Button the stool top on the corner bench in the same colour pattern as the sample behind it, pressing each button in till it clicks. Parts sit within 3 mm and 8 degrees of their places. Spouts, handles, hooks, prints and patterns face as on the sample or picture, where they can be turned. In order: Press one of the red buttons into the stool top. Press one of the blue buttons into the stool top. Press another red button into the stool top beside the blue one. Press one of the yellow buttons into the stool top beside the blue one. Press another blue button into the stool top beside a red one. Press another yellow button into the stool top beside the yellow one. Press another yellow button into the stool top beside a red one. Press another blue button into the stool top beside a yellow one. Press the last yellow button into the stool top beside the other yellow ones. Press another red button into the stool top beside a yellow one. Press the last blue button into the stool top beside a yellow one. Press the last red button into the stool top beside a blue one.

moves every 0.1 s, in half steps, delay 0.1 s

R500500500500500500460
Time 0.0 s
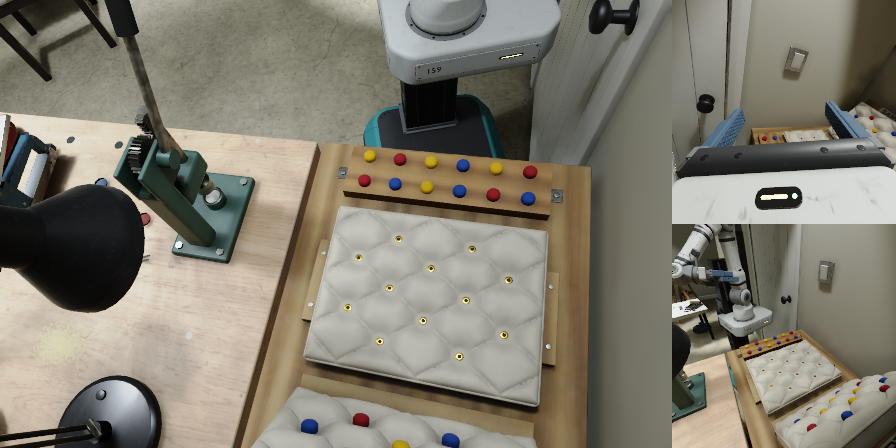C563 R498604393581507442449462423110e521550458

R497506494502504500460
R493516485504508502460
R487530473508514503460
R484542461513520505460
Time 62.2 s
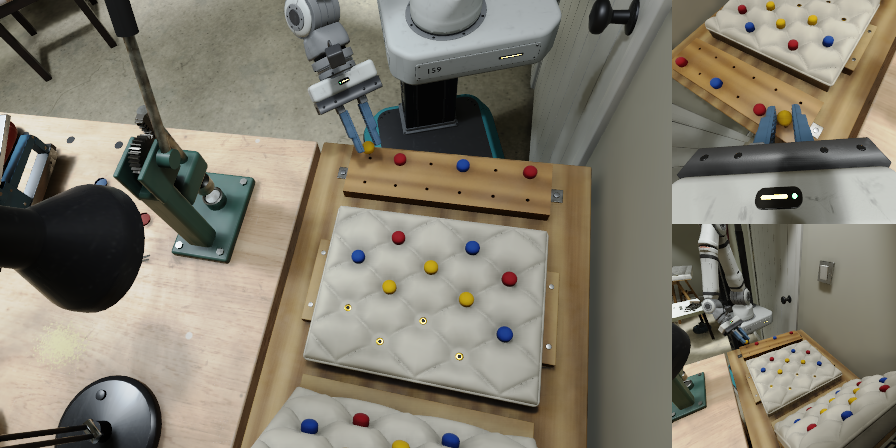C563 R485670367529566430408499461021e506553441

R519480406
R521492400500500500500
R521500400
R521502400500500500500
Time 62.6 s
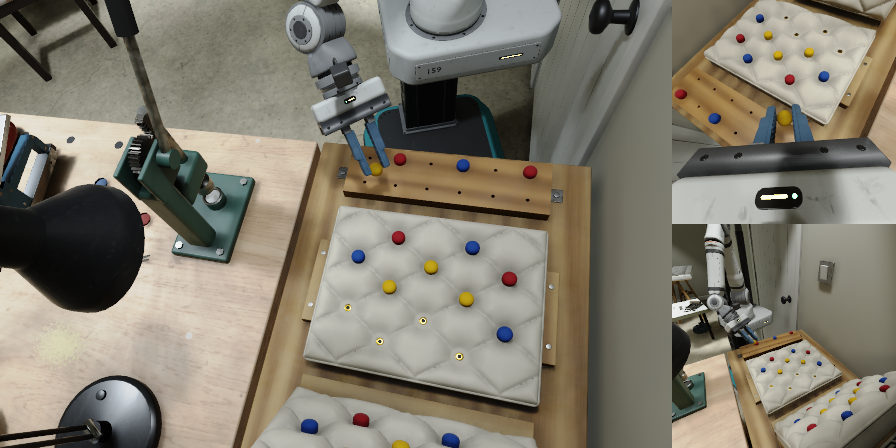C563 R490666347529566431408500461021e506555433

R521504400
R521504402
R521506400
R521506402
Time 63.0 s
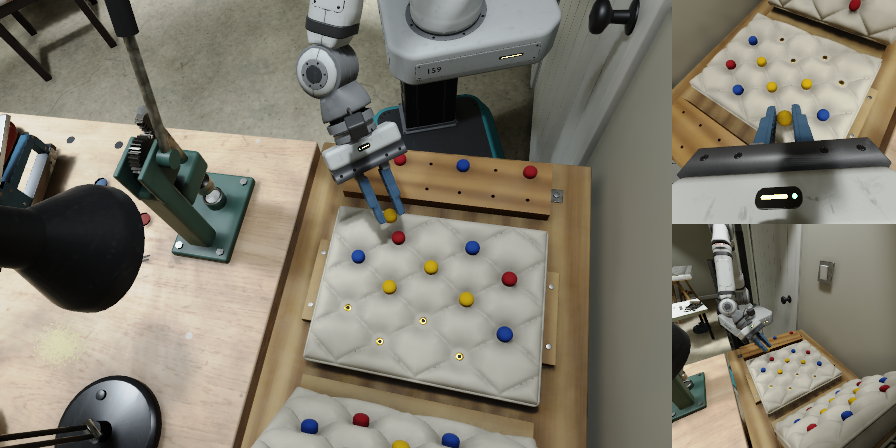C563 R494667327530566431408500460021e506560420

R519506406
R516506416
R512504435
R510502455
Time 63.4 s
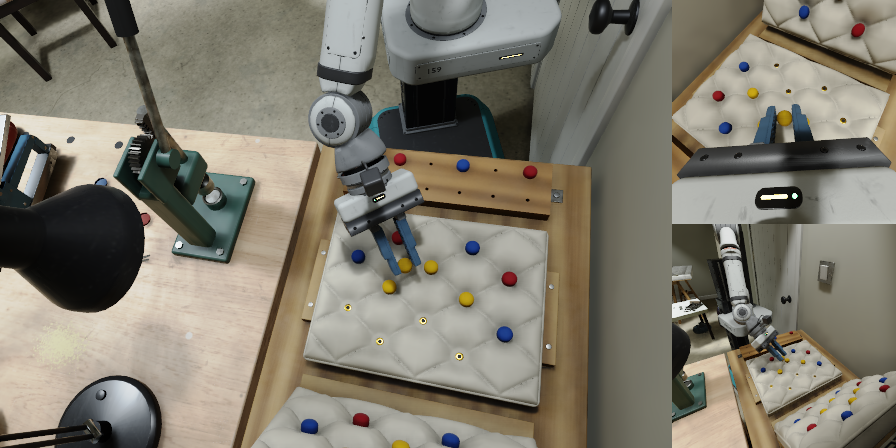C563 R498668308530566431408500461021e506566409

R506500477
hold
hold
hold
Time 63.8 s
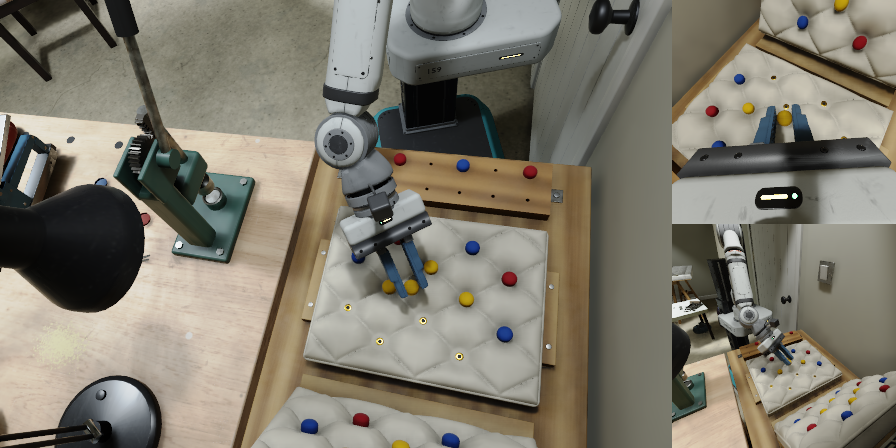C563 R499668303530566431408500461021e506567408

R505500485
R509504471
R516512458
R518520458
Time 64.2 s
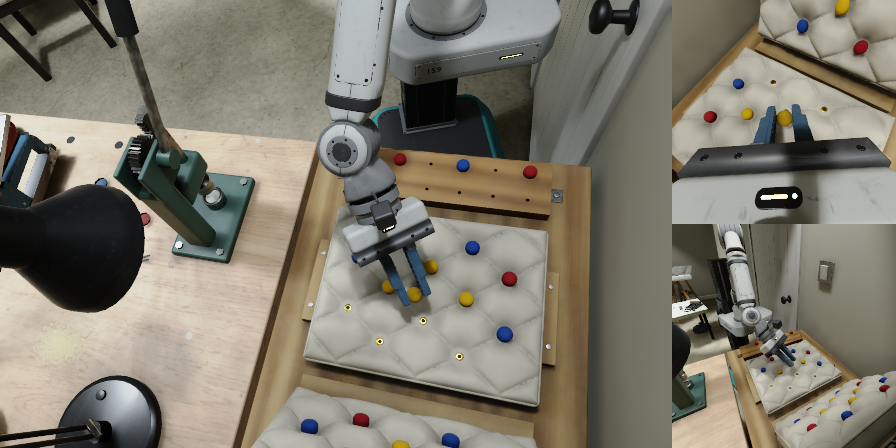C563 R501669299530566431408500461021e506568406

R511524471
R505528487
R500526498
R500522500
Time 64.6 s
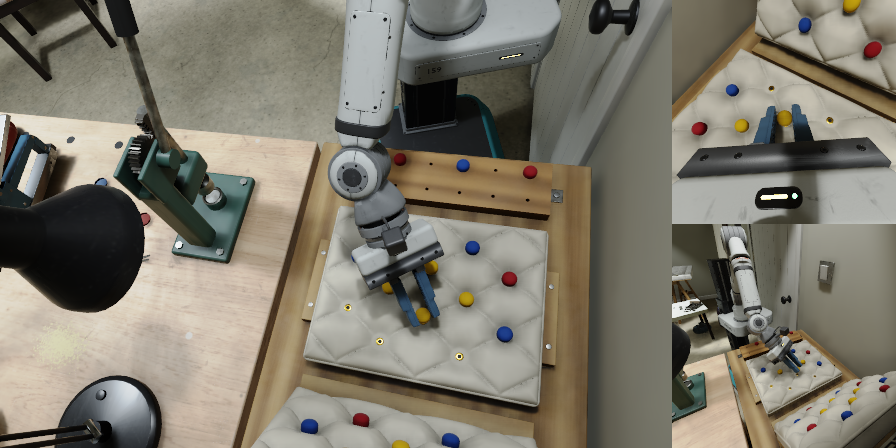C563 R503675294530566431408500461021e506573399

R500524500
R500526502
R500528502
R500524500
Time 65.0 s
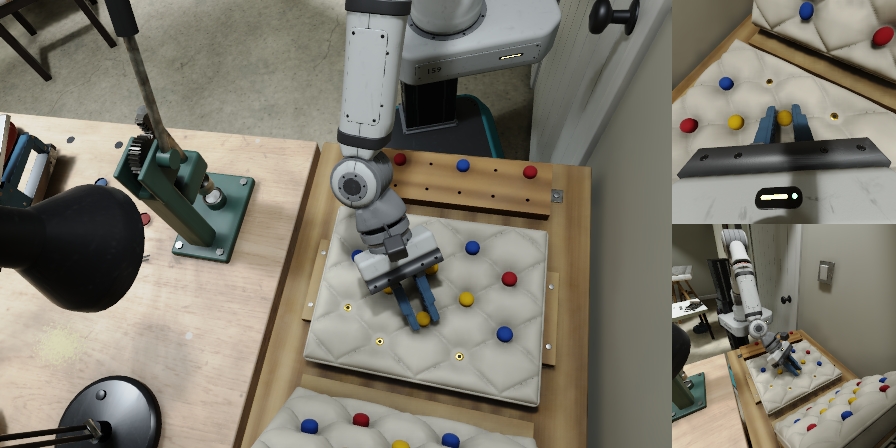C563 R503679294530565430408500461021e505575397

R500520502
R500520502
hold
hold
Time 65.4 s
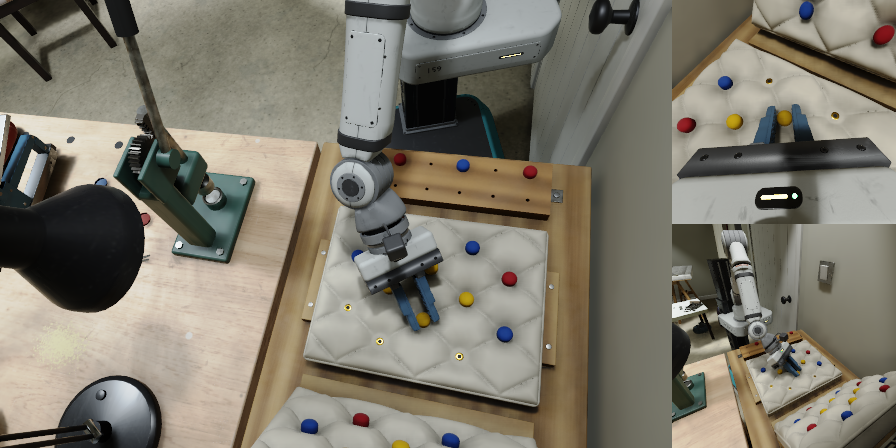C563 R503680294530564429408500461021e505576396

R500510500
R500502500506500501510
R500500500504500502505
hold
hold
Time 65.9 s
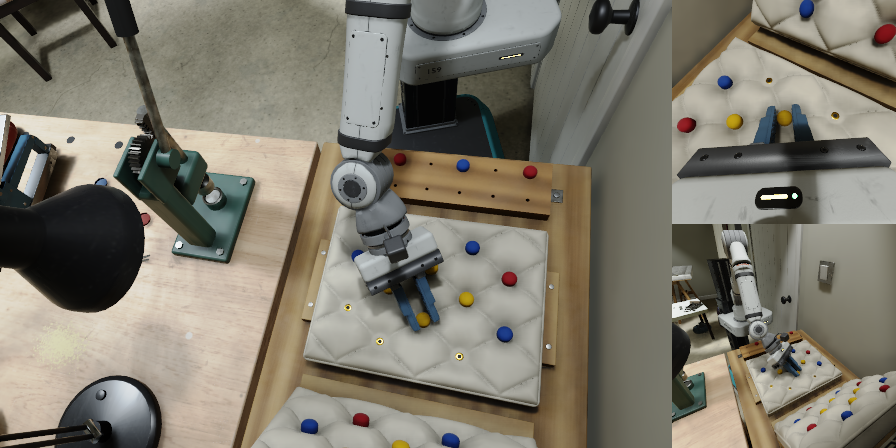C563 R503680294530566431408500461025e505575397

R500496500
R500484500
R501470506500500500509
R499458528
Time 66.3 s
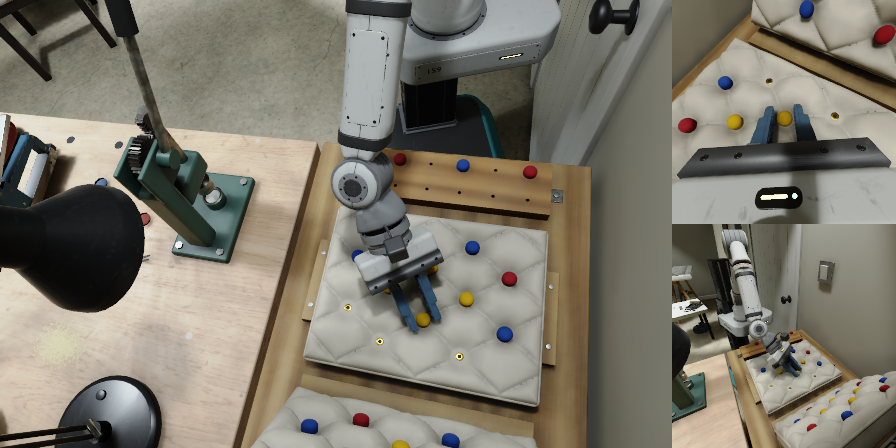C563 R503678294530566431408500461026e506574398

R497456553500498500500
R495464577502496500500
R495476593502496500500
R494486601502496500500
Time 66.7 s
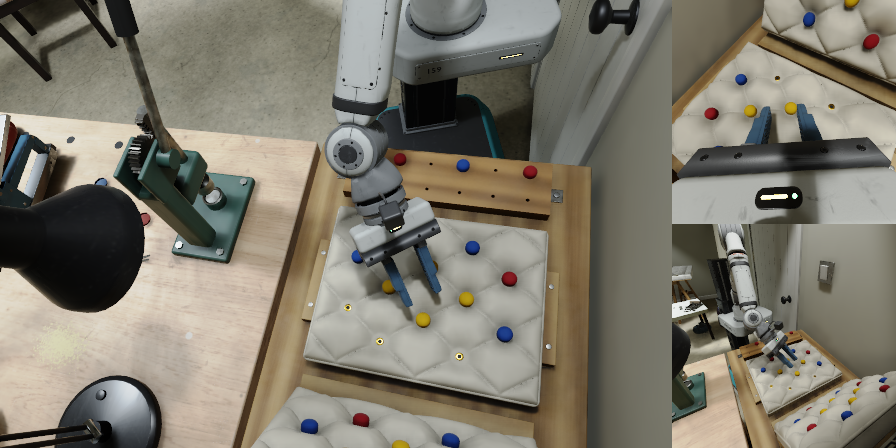C563 R502670306531566432409500459035e507565410

R494492603502494500500
R494498603
R494500603502496502500
R496502603502494502500
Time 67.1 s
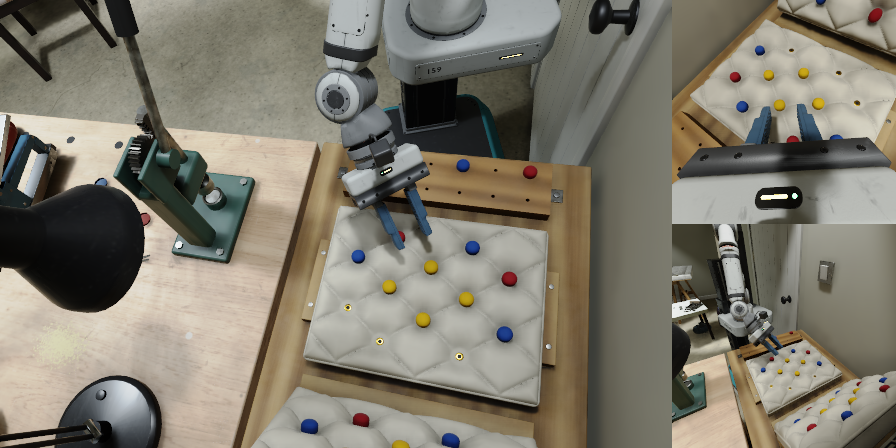C563 R501669328532567433410500457035e508558423

R496504603502494500500
R494508603502494500500
R494510601
R495514593502496500500
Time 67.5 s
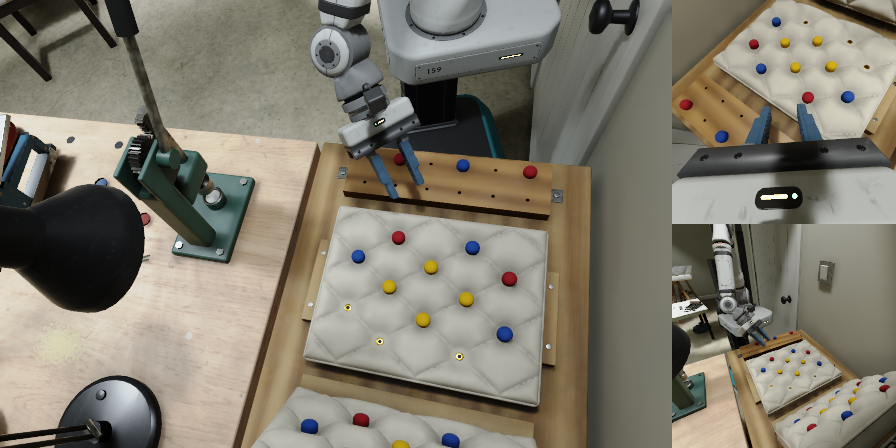C563 R499670349534568435412500453035e509554434

R496520583502496500500
R496522561502496500500
R498522538
R500516518
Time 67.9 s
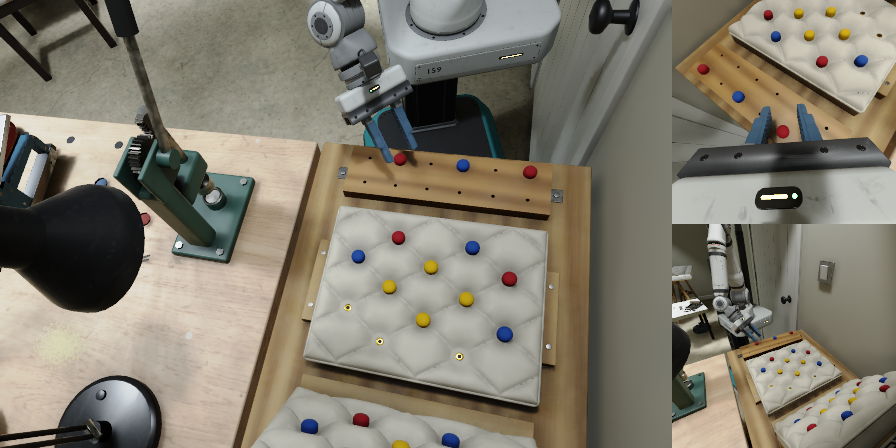C563 R498673365535568436413500451035e507554438

hold
hold
hold
R498510500
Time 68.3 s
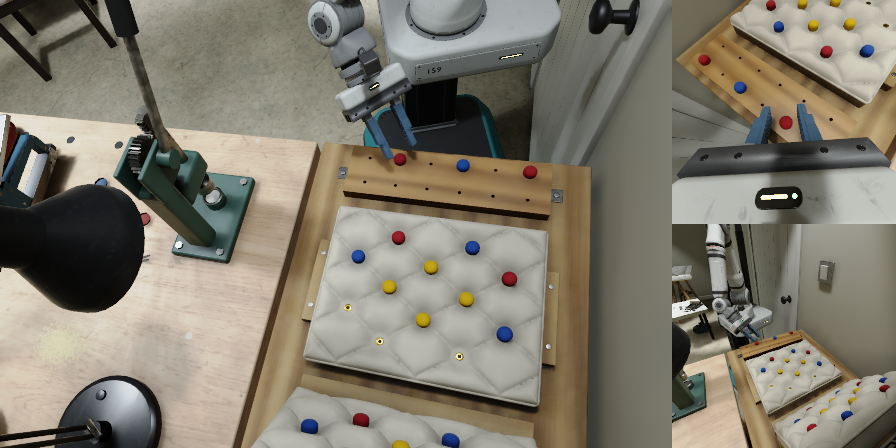C563 R498675366536568436413500451035e506554438

R500520500
R500526500
R500526502
R500522502
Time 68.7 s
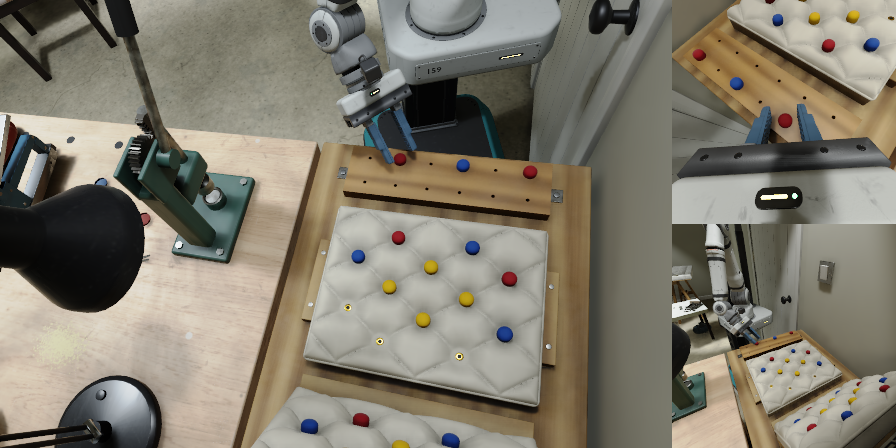C563 R498680366536568436413500451035e503556434

R500516500
hold
hold
hold
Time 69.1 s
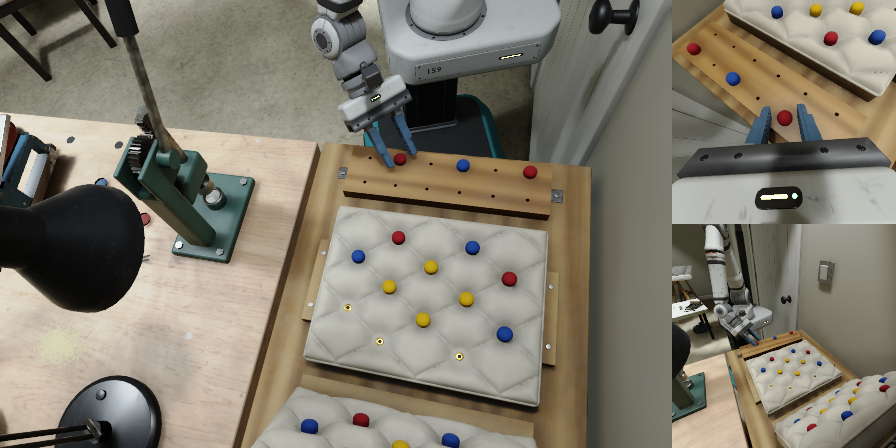C563 R498682366536568436413500451035e501557432

R500500500500500500466
hold
hold
hold
hold
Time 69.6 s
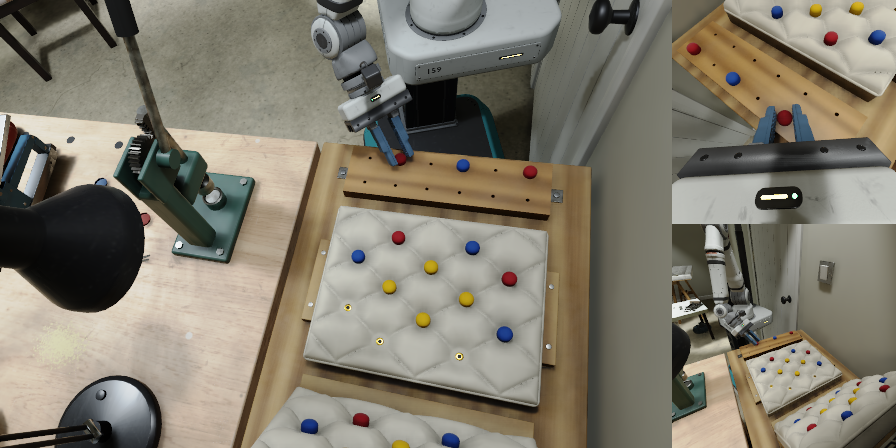C563 R498682366536568436413500451021e501557432

hold
R500490500
R500476500
R498454496
R493432487
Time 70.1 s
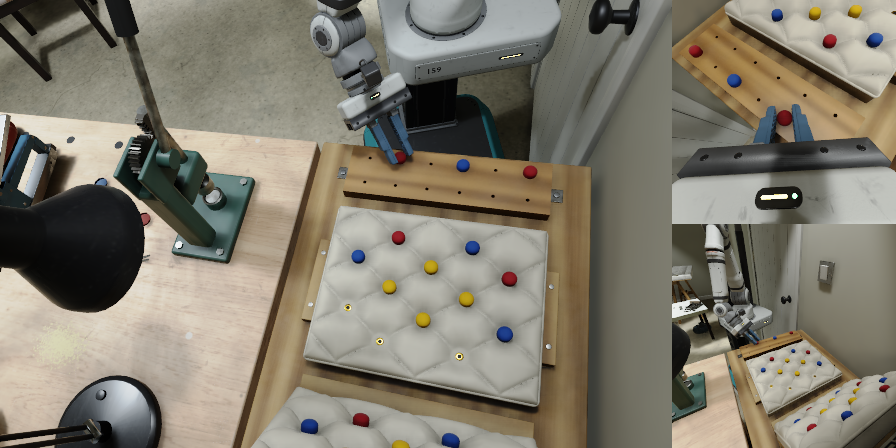C563 R498679366536569436413500451021e505555436

R482432464500502500500
R467454433500504500500
R455478410500506500500
R450494400500506500500
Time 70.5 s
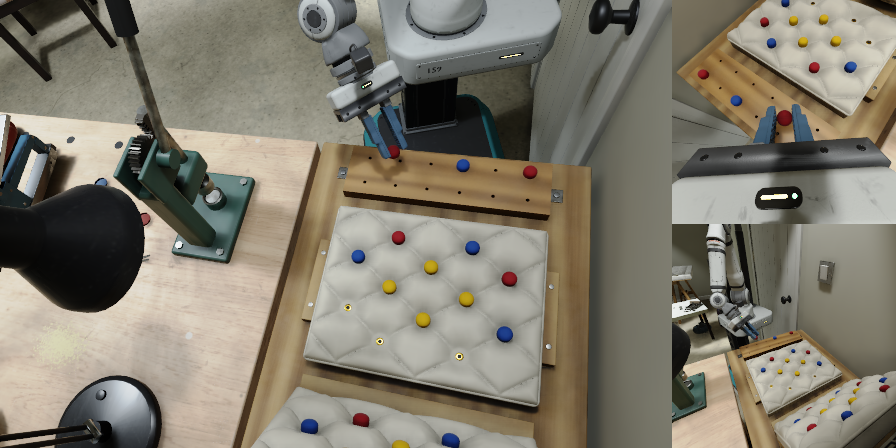C563 R493667356534569436412500453021e508554437

R452500400
R452504400498506500500
R450504400498508500500
R450504402
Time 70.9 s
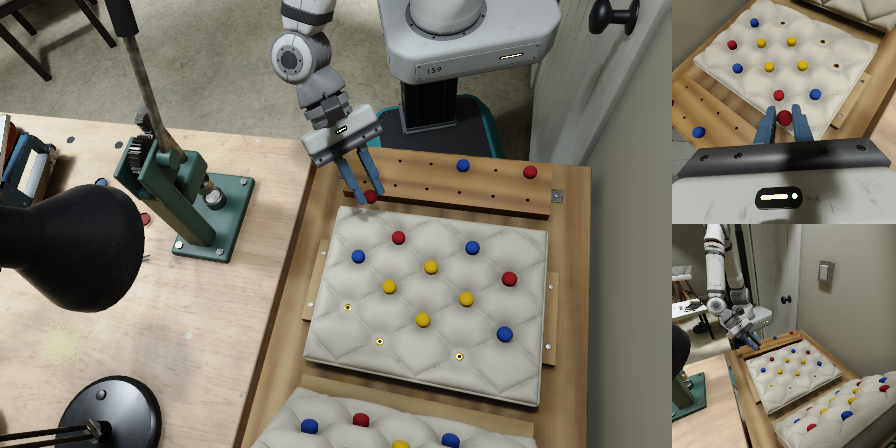C563 R483667335532569435410501456021e500560424

R453506404500506502500
R455506408500506502500
R462504421
R470502443498504500500
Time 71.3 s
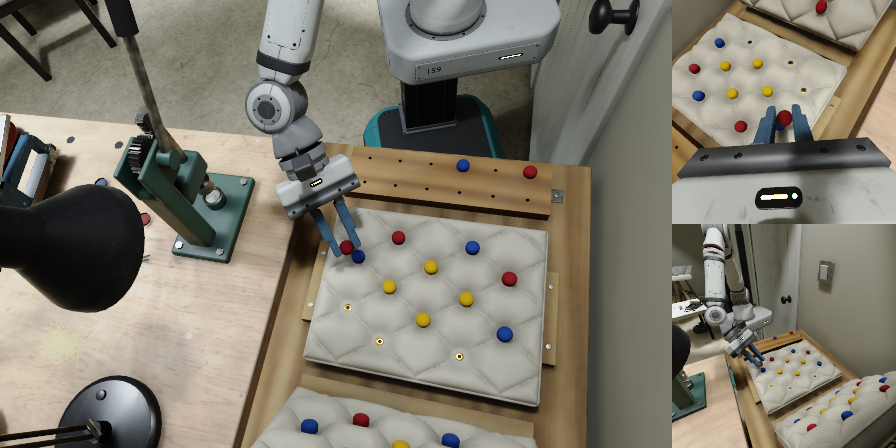C563 R474668316529569434409500459021e494568412

R481502466
R493500485
hold
hold
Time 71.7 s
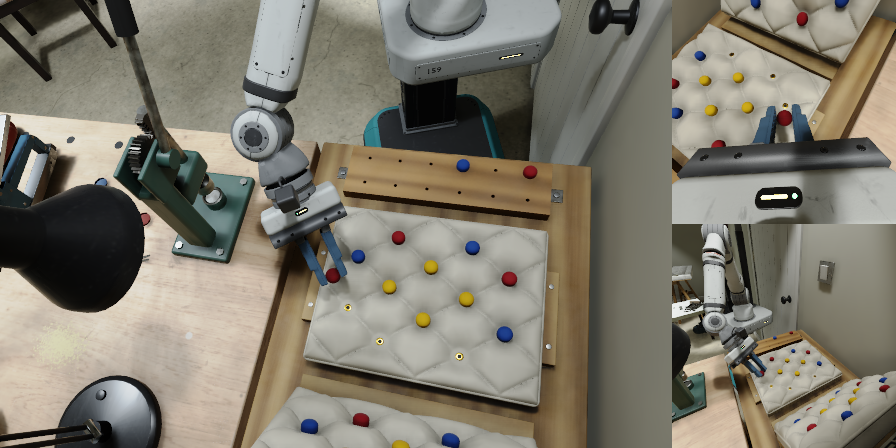C563 R471668309529568433408500461021e493570409

hold
R505500487
R511502473
R516512460
R516520460
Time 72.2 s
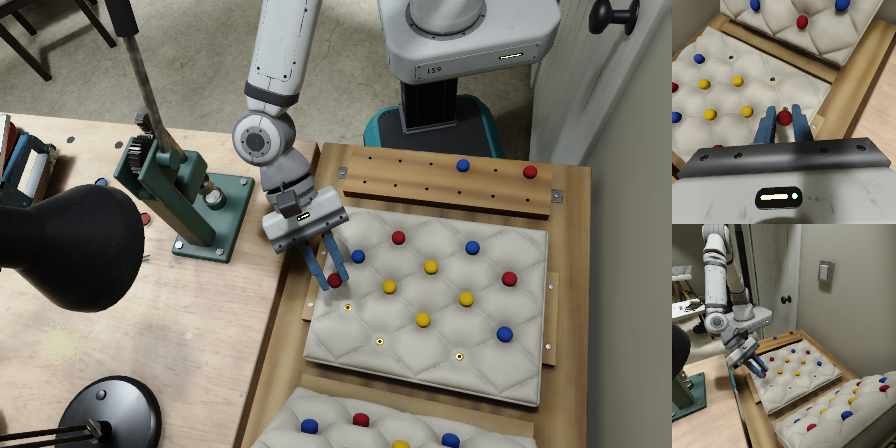C563 R472668305529568433408500461021e493572406

R511526473
R505526487
R502524498
R500524500
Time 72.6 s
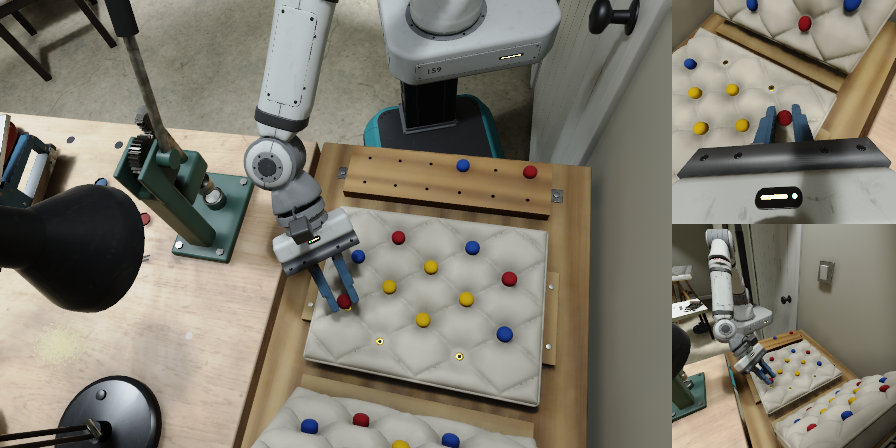C563 R474674300529568433408500461021e493575402

R500526500
R500528502
R500526502
R500524502
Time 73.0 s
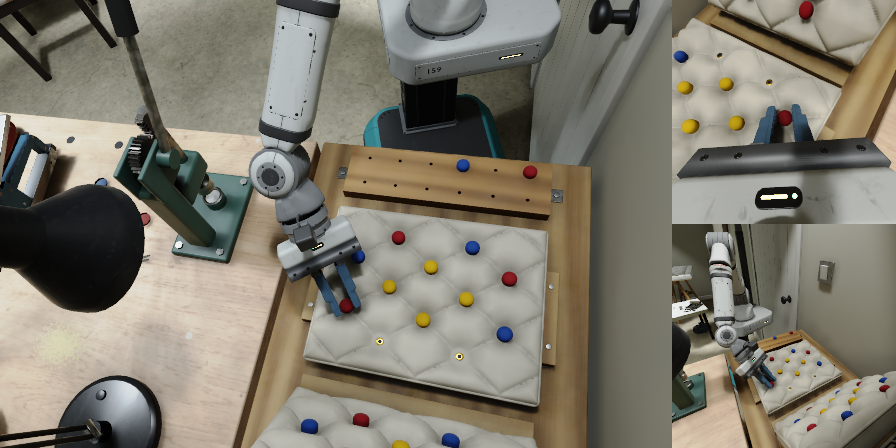C563 R474679301529568433408500461021e491578400

R500520500
hold
hold
R500510500
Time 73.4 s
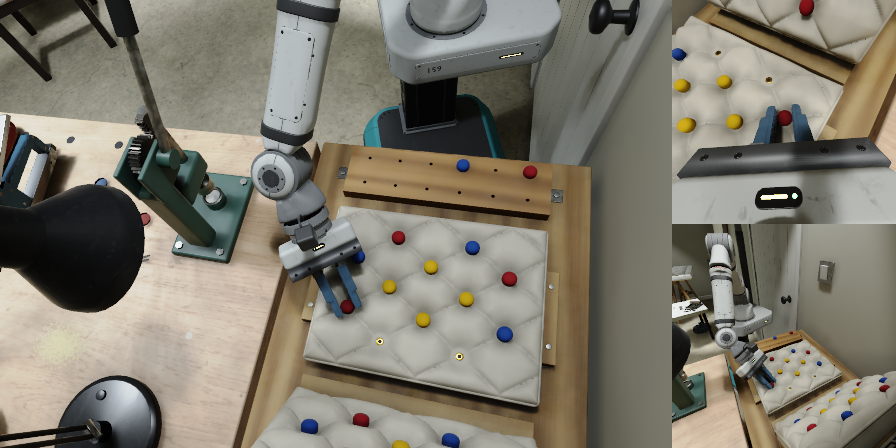C563 R474680301529567432408500461021e491578400

R500500500504500502510
R500498500504500502504
hold
hold
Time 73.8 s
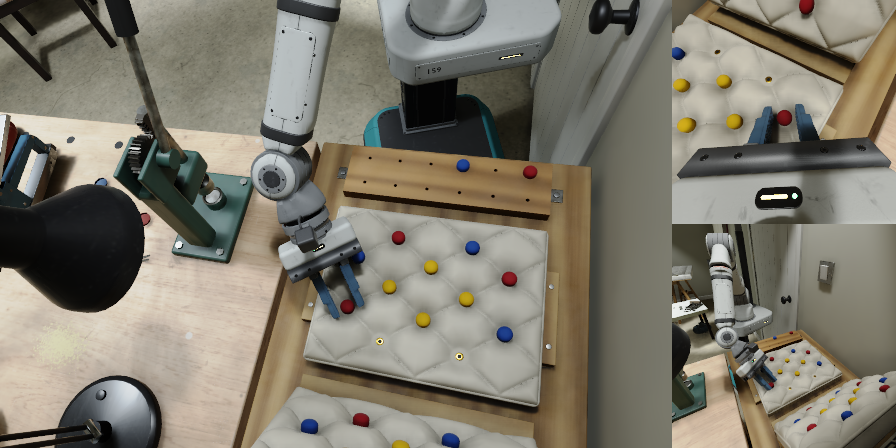C563 R474679301528569433408500461030e492578400

hold
hold
R500498502
R502484502
R505468506500500500509
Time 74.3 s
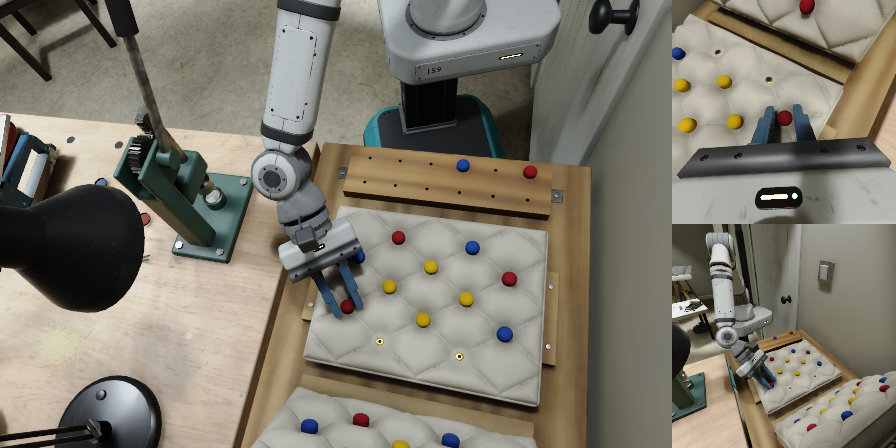C563 R475679301528569433408500461025e492577400

R520458524498496500500
R539456547498492498500
R556464565500488498500
R568476576500484498500
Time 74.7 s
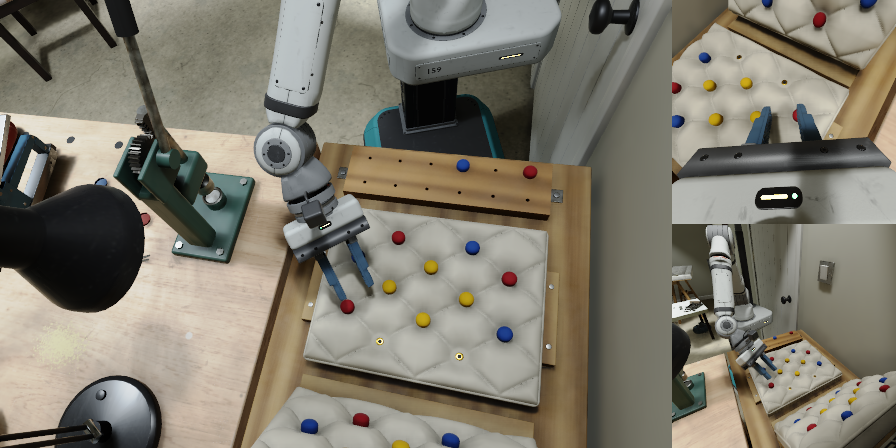C563 R482670309532568434410500456034e497569408

R572488582498482498500
R572492585498482498500
R572496585500482498500
R572498585500480498500
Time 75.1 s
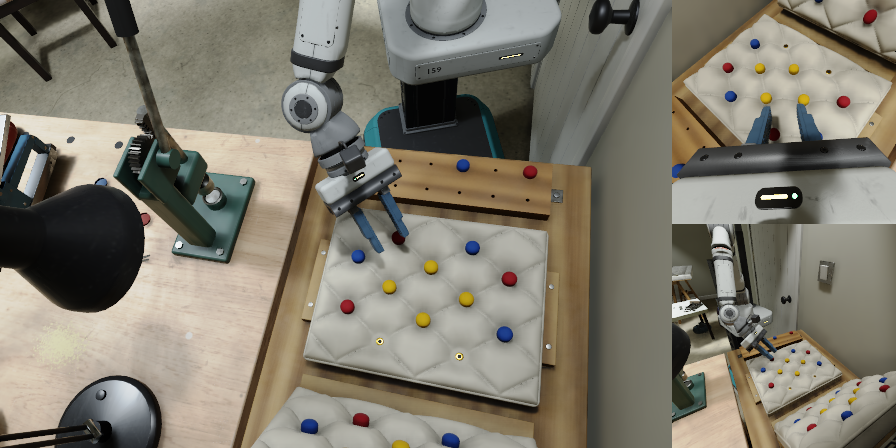C563 R497668327540567438416500446034e503561419

R572502584500480498500
R570504584498480498500
R570506584498482498500
R570510584500482498500
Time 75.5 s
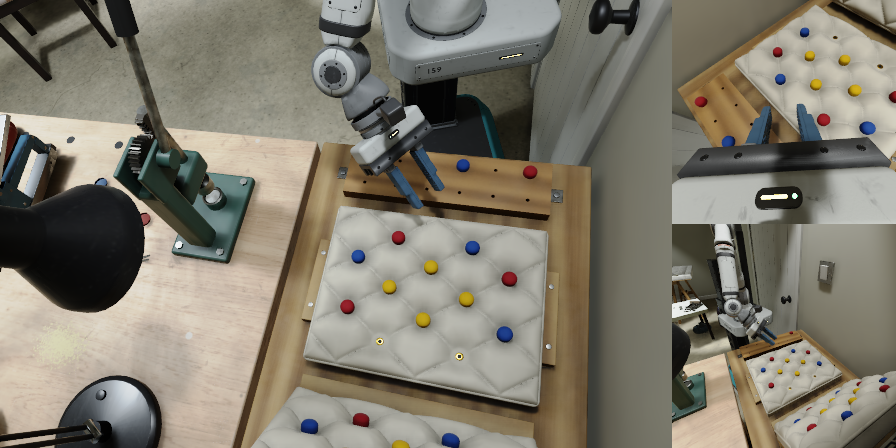C563 R511669344549566443424500435034e509557427

R568514580500482498500
R559518571500484498500
R543522552500490498500
R527522534
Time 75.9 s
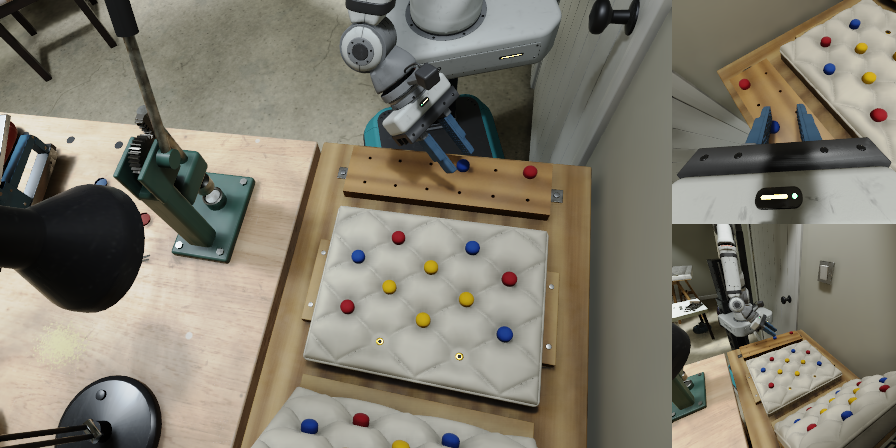C563 R524673359555565448431500427034e512555431

R513516515500498500500
hold
hold
hold
R500510500
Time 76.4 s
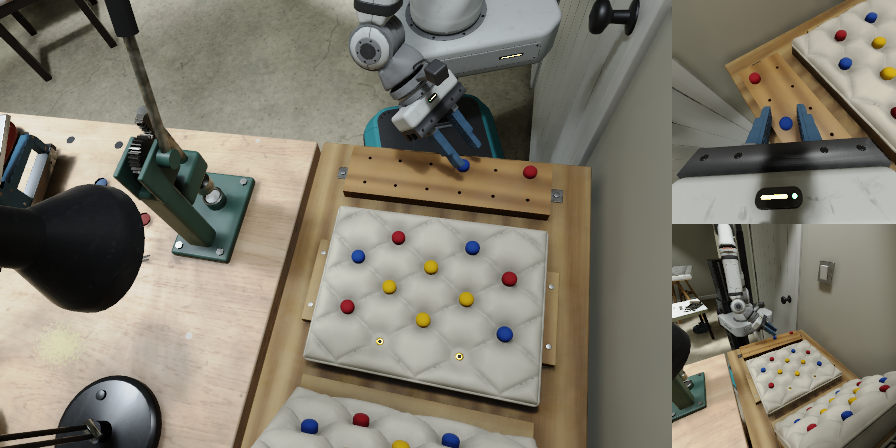C563 R525675361555565448432500427034e511555430

R500520500
R500526500
R500528502
R500522502
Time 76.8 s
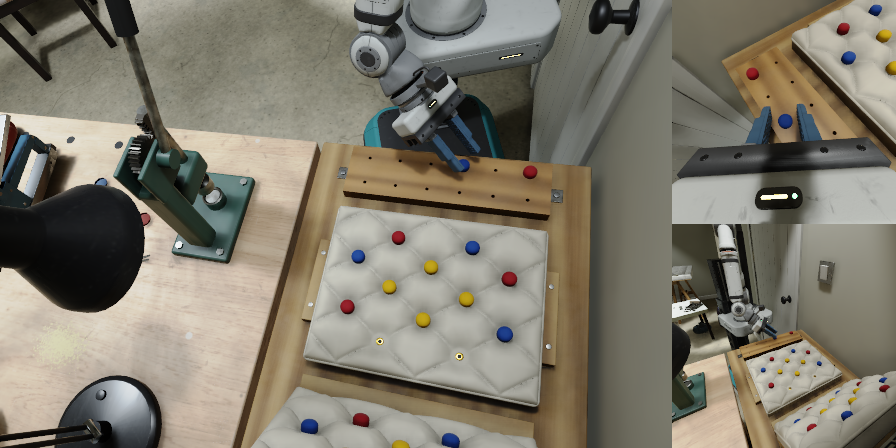C563 R525680361555565448432500427034e509557425

R500514500
R500506500
hold
hold
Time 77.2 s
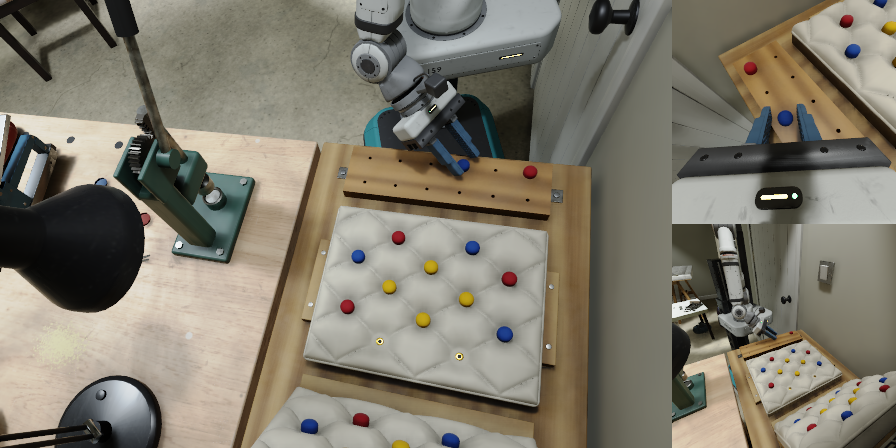C563 R525682361555565448432500427034e508558423

R500500500500500500466
hold
hold
hold
hold
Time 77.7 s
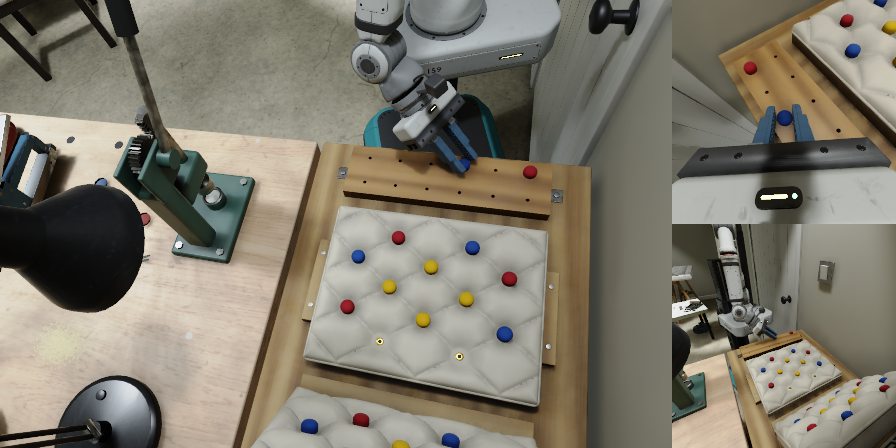C563 R525682361555565448432500427021e508558423

hold
R500496500
R500482500
R498466498
R493444491
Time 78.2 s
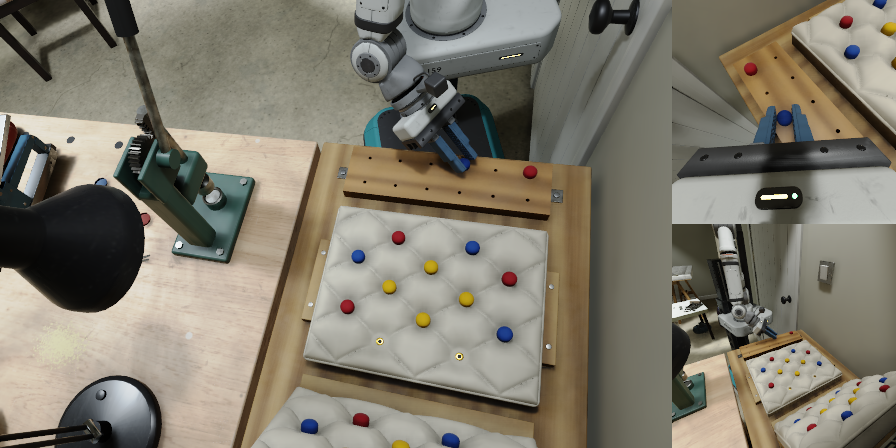C563 R525680361555565448432500427021e510557427

R486430477500502500500
R467442449500508500500
R449466425500514500500
R439488407500518500500
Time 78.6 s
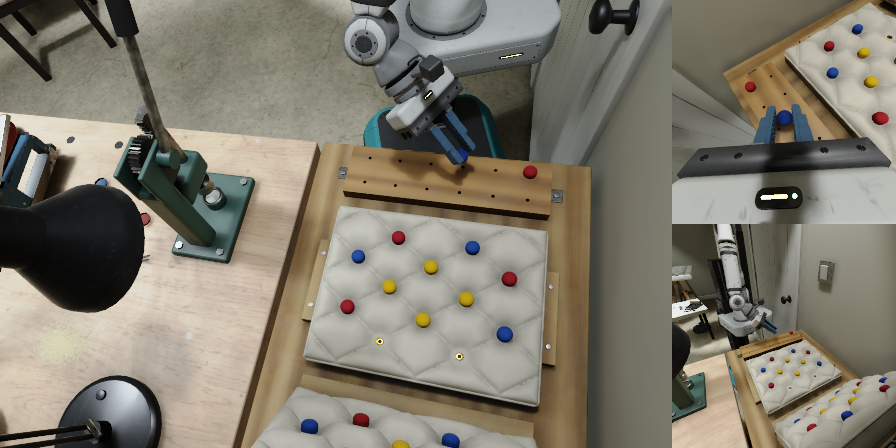C563 R521667354553565446429500429021e512554432

R437494404500518500500
R437500406500518500500
R435504406500520500500
R435504406500520502500
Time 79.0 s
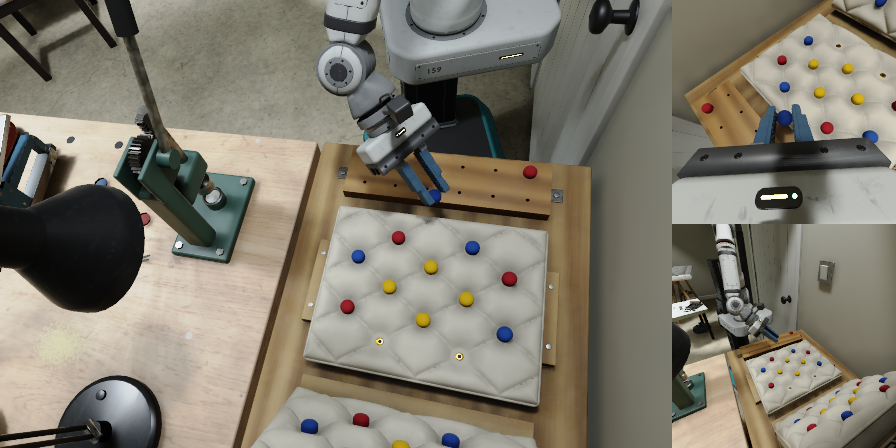C563 R507666334547565440421501439021e506559422

R437504406498520502500
R437504406498518500500
R437506406498518500500
R437506412500518502500
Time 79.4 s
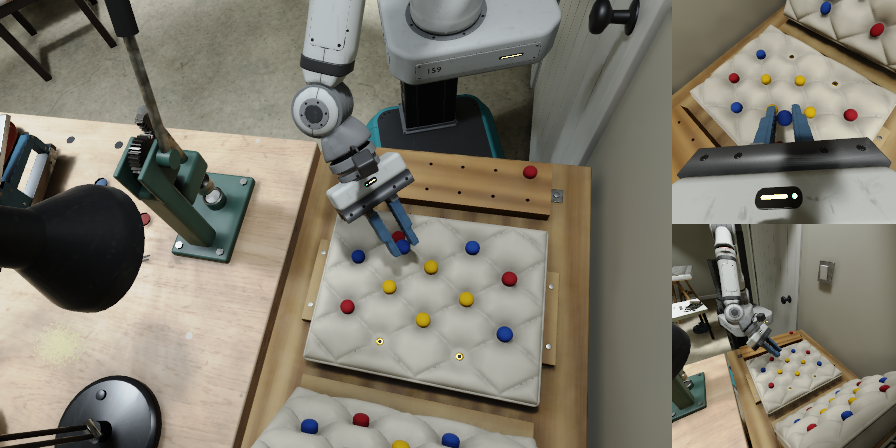C563 R494667314539565435414501450021e501566411

R444506419500518502500
R456504436498514500500
R470502455498510500500
R484500477
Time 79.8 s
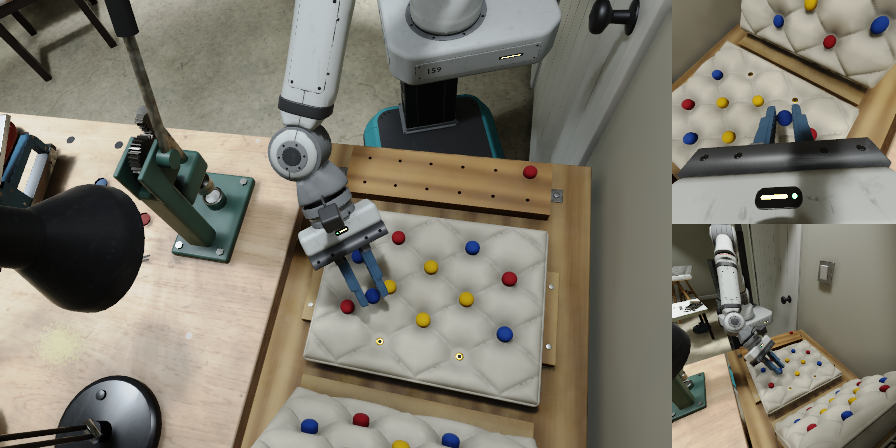C563 R484668298531565431409500459021e497572403

hold
hold
hold
R505500487
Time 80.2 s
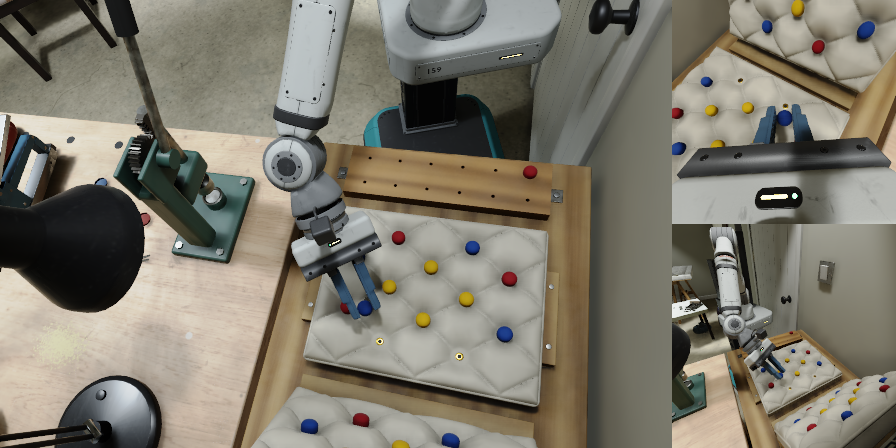C563 R483668297530565430408500460021e497573403

R511502471
R518512458
R518520456
R511526469
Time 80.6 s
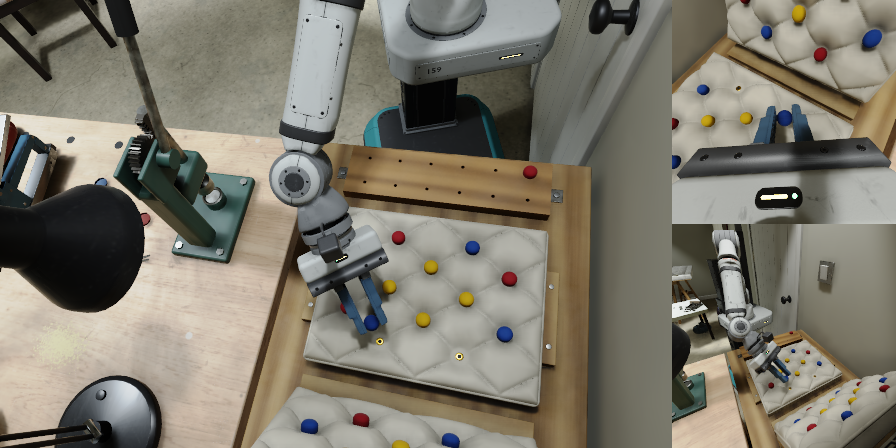C563 R486670289530565430408500460021e498577398

R505528485
R502524498
R500522502
R500524502
